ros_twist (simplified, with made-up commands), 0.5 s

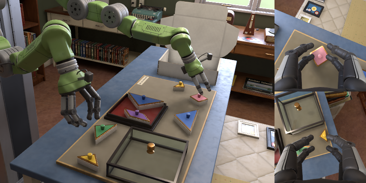R 559 -325 158, 42 -11 -90, -26 -97 0, 34, tips 18 -25 147, 18 25 147, -18 25 147, -18 -25 147. L 826 215 88, 49 20 -85, 39 -92 0, 34, tips 18 25 146, 18 -25 147, -18 -25 147, -18 25 147. Base. Camera 934 -919 620, -31 83 -46, 92 38 6

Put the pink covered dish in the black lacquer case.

right_twist: {linear: {x: 0.000, y: 0.000, z: 0.000}, angular: {x: 0.00, y: 0.00, z: 0.00}}
right_gripper: {position: 0.034}
right_thumb: {thumb_x: 0.000, thumb_y: 0.000, thumb_z: 0.000}
right_index: {index_x: 0.000, index_y: 0.000, index_z: 0.000}
right_middle: {middle_x: 0.000, middle_y: 0.000, middle_z: 0.000}
right_ring: {ring_x: 0.000, ring_y: 0.000, ring_z: 0.000}
left_twist: {linear: {x: 0.002, y: -0.001, z: -0.038}, angular: {x: 0.00, y: 0.00, z: 0.00}}
left_gripper: {position: 0.014}
left_thumb: {thumb_x: 0.000, thumb_y: -0.023, thumb_z: 0.000}
left_index: {index_x: 0.000, index_y: 0.026, index_z: 0.000}
left_middle: {middle_x: 0.000, middle_y: 0.022, middle_z: 0.000}
left_ring: {ring_x: 0.000, ring_y: -0.024, ring_z: 0.000}
cmd_vel: {linear: {x: 0.000, y: 0.000}, angular: {z: 0.000}}
